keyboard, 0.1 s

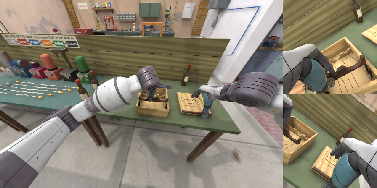R 323 381 369, 0 99 11, 5 -11 99, 119, tips 21 -14 152, 30 130 154, 6 130 155. L 60 424 476, 0 100 4, -9 4 -100, 6, tips 21 -44 152, 33 -70 154, 9 -71 154. Base. Camera 554, 0 63 77, 100 0 0

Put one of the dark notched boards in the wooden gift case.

L> x6 thumb -1 1 1
